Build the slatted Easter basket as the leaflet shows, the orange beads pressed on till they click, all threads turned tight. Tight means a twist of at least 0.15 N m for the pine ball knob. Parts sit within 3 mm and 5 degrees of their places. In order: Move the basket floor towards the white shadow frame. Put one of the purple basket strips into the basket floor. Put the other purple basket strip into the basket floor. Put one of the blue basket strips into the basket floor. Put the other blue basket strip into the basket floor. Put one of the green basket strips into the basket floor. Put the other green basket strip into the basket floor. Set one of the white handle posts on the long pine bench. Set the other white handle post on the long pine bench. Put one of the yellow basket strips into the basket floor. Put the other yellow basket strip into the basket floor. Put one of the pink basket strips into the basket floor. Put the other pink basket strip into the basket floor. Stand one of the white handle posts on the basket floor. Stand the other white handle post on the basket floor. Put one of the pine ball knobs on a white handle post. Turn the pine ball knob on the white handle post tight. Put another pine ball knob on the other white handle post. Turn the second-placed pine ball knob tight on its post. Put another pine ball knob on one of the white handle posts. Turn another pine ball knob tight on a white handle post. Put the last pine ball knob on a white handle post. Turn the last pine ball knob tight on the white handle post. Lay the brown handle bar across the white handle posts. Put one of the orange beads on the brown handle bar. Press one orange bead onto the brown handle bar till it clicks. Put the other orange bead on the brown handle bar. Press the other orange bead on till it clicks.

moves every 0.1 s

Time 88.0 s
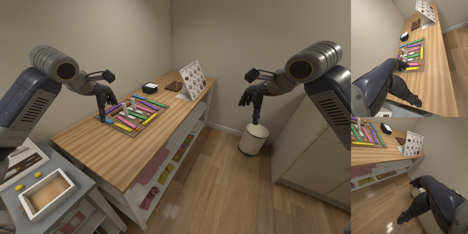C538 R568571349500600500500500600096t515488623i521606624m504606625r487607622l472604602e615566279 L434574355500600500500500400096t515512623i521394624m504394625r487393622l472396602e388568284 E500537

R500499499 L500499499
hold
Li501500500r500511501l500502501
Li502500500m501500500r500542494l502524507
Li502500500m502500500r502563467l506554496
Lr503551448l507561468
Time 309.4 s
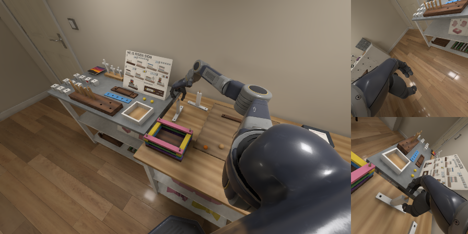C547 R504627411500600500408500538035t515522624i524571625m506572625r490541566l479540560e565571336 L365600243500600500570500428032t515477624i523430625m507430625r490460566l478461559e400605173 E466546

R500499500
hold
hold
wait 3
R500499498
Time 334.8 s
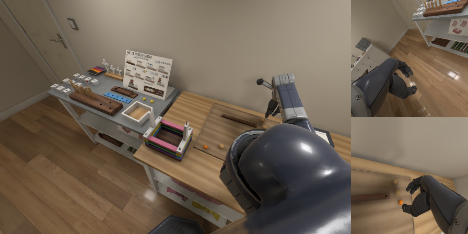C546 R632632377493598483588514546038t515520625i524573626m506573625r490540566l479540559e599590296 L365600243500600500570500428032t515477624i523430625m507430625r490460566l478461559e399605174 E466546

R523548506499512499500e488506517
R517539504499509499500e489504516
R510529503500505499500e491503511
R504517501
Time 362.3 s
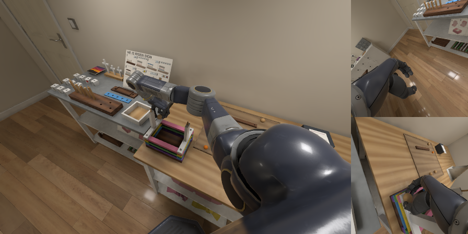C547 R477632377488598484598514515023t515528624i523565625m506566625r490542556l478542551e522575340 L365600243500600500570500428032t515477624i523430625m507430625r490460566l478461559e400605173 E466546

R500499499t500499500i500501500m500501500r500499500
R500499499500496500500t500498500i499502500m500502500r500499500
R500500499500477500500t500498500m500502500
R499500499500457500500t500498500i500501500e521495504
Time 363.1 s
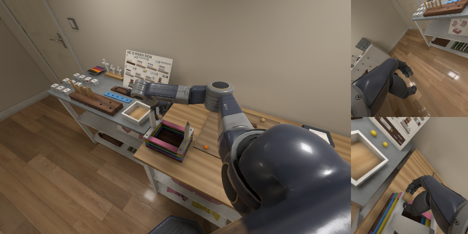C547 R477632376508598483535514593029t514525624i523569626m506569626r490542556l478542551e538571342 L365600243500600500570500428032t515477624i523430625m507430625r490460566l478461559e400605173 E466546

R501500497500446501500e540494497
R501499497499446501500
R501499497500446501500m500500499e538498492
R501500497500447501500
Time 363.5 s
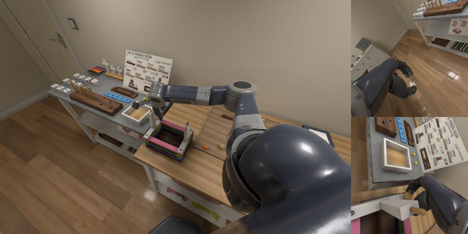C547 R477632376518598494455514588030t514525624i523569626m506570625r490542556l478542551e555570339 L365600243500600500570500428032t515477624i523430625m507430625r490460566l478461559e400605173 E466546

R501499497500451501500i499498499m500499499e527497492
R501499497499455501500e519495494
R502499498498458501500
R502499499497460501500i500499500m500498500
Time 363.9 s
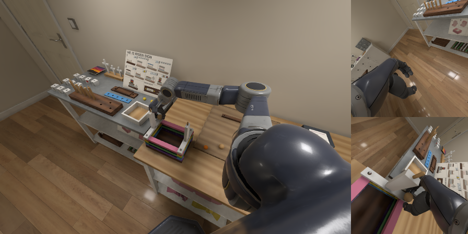C547 R478632376518598505410515540030t514525624i523569625m506570625r490542556l478542551e565569336 L365600243500600500570500428032t515477624i523430625m507430625r490460566l478461559e400605173 E466546

R502499499495460501500m500497500
R502500500491459500500
R502500501488458499500i500498500
R501499501489465500500i500499500m500497499e465503510
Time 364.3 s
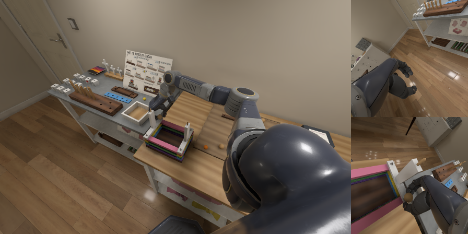C547 R478632376516599501403516479028t514525624i523568625m506569625r490542556l478542551e558575338 L365600243500600500570500428032t515477624i523430625m507430625r490460566l478461559e400605173 E466546

R500499500494482501500i501500500
Ri500501500
R502499498500499500500
hold
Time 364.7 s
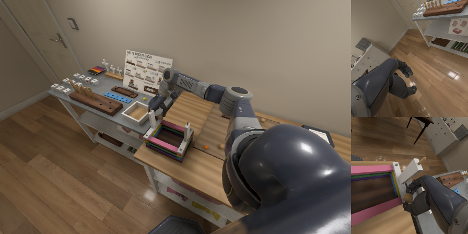C547 R478632376515599499406514469028t514525624i523568625m506568625r490542556l478542551e553575339 L365600243500600500570500428032t515477624i523430625m507430625r490460566l478461559e400605173 E466546

hold
R501500500t501504500i501496500m501500500r500499510l501497509
R501500500500501499500
Rt501504500i501495500m500501500
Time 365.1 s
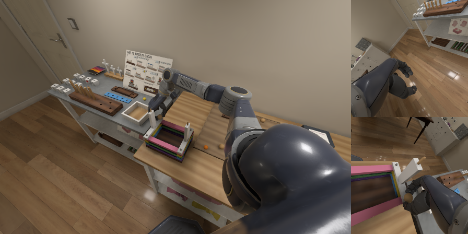C547 R478632376516599499406515470025t515527624i524566625m507569625r490540565l479539559e553575339 L365600243500600500570500428032t515477624i523430625m507430625r490460566l478461559e400605173 E466546

Rt501500500i500499500m500499500
Rt500504499i499498499m500497499r500500499l500501500
R500500499501504500500t500507498i499497499m500495499r500500497l500500497
R501500499506518501500m500496499l501500497
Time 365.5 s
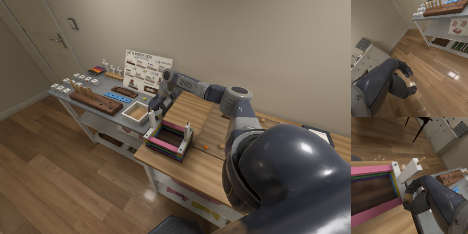C547 R478632376516599500404516476023t515528624i524565625m507567625r490540564l479539558e553575339 L365600243500600500570500428032t515477624i523430625m507430625r490460566l478461559e400605173 E466546

R501500499511533501500t500507498i500496499r500500497l501500497e532493492
R501499498512540500500r500500497l501501497
R501499498508540500500t501507499m499496499
R500499499505540500500t502508498i499495499m499494498r500500497l500500498e506491499
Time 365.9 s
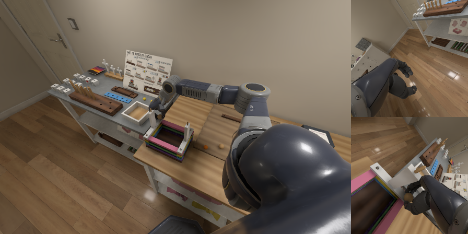C546 R478632376518598505405516528022t514530623i524565625m507568625r490540561l479540555e564570337 L365600243500600500570500428032t515477624i523430625m507430625r490460566l478461559e400605173 E466546

R500499501503541500500m499493498r500500497l500500498
R500499501502543500500t502506499m500494498l500500498
R500499501501546500500t502505499i499496499m500495498r500501497l500501498
R501499501500551500500e472496509
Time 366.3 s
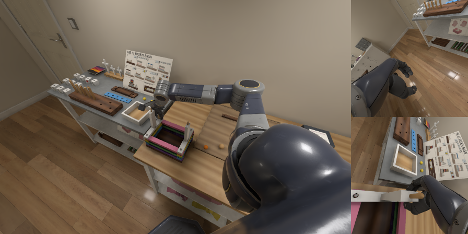C547 R477632376518598496442514580022t515530624i524564625m506568625r491541558l479540552e560568338 L365600243500600500570500428032t515477624i523430625m507430625r490460566l478461559e400605173 E466546

R501500501500555500500t502507499m500494498l500501499
R501500501500558499500t501508498i499495498r499501499l500501499e457501509
R501499501500559499500t501509498
R502499501500559499500m500493498r499501499e456507503
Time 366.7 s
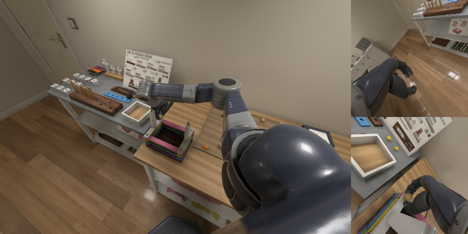C547 R477632377509598483522514596022t515530624i524564625m506568625r490542556l478541551e544568342 L365600243500600500570500428032t515477624i523430625m507430625r490460566l478461559e400605173 E466546

R502499500499559499500i499495499r500502499
R502499499499558499500e460507497
R502500498500555500500t501507498m500494497
R502500498500536500500t501508498m500493497
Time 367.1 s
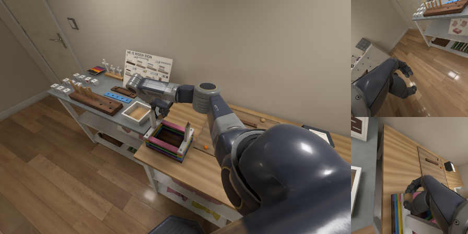C547 R477632377493598482588514545022t515530624i524564625m507568625r490543556l478541551e527572341 L365600243500600500570500428032t515477624i523430625m507430625r490460566l478461559e400605173 E466546

hold
R501499498500502500500
hold
hold
Rt501507498i499496499m499495498
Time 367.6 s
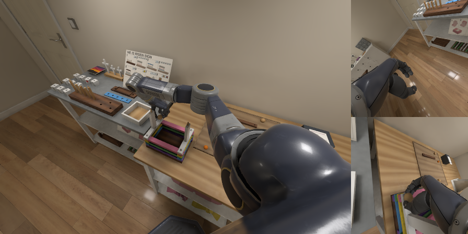C547 R477632377491598483593514533022t515530624i524564625m507568625r490543556l478541551e525573340 L365600243500600500570500428032t515477624i523430625m507430625r490460566l478461559e400605173 E466546

R501499499500499500500t500503500i500498500m500498500
R501499498500498500500t500499500i500501500m500501500
R501499498500494500500t500498500i500502500m500502500
R501500498500475500500t500498500i500502500m500502500e511495503
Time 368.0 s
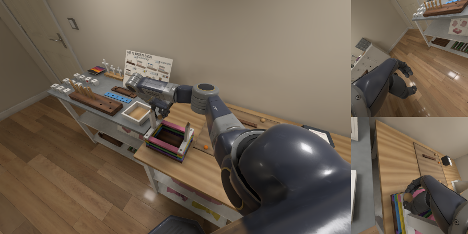C547 R477632377492598482592514537025t515528624i524566626m507569625r490543556l478541551e526573341 L365600243500600500570500428032t515477624i523430625m507430625r490460566l478461559e400605173 E466546

R500500499500454500500m500501500
R500499499500445500500e533491503
R500499498500443501500m500499500
R500499498500442501500t500499500i500501500r500499501l500500501e540491499
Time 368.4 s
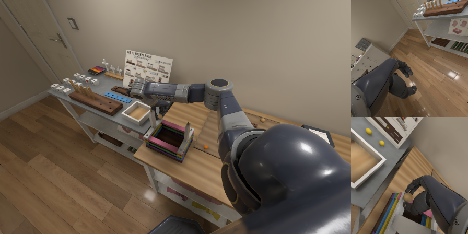C547 R477632376507598481540515591027t515527624i524567626m507570625r490543556l478541551e540569342 L365600243500600500570500428032t515477624i523430625m507430625r490460566l478461559e400605173 E466546

R500500497500442501500
R501500497500442501500l500499501e542495493
R501500497500443501500
R501499498500448501500e532497491
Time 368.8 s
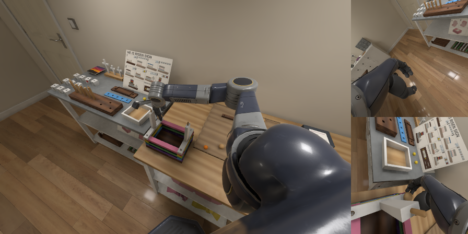C547 R478632376519598493455515588028t515526624i524568626m507570626r490542557l478541552e557567339 L365600243500600500570500428032t515477624i523430625m507430625r490460566l478461559e400605173 E466546

R501499498500453501500r500500501e522497493
R501499499499456501500l501500501
R501499499497459502500
R501499500496460502500
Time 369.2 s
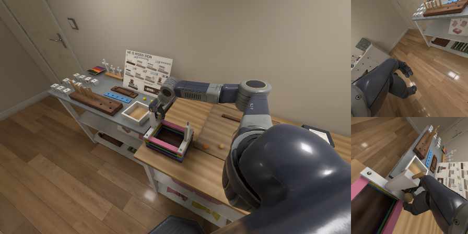C547 R478632376518598504410515540028t515526624i524569626m507569626r490542558l478541553e565568337 L365600243500600500570500428032t515477624i523430625m507430625r490460566l478461559e400605173 E466546

R502499501494460501500t500499500r500500503l500499502
R501499501490460500500i499500500r500500504l501498503
R500500501488460500500l500499505e462519508
R500500500491472500500t500499500r500500502
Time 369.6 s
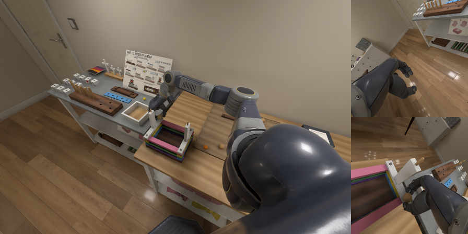C547 R478632376516599500403515480029t515525624i524569626m507569625r490542561l479539556e555576338 L365600243500600500570500428032t515477624i523430625m507430625r490460566l478461559e400605173 E466546

R500500498497489500500r500500502l500500503
R501498499500498500500
hold
Rr500499501
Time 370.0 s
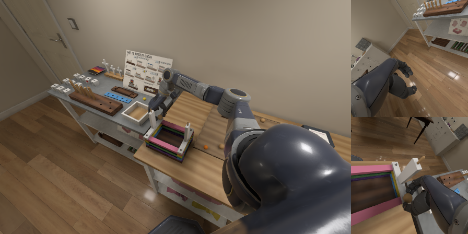C547 R478632376515599499406514470030t515525624i523569626m507569625r490542563l479539559e552577339 L365600243500600500570500428032t515477624i523430625m507430625r490460566l478461559e400605173 E466546

Rt500502500i500497500m500497500r500498503l500500501
R501500499t500505500i500494500m500495500
R501500498501500500500i500494500m500495500
Rt500499500i500494500
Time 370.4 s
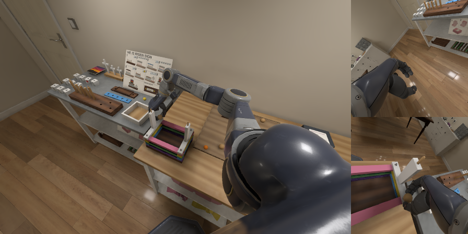C547 R478632376516599499406515470024t515526625i524565626m507566626r490540566l478539560e553577339 L365600243500600500570500428032t515477624i523430625m507430625r490460566l478461559e400605173 E466546

Rt500503499i500498499
Rt501508498i500497498m499496498r500500498l501501499
R502499499501502500500t501513497i499496498m499495497r500500497l501500497
R502499499505516500500
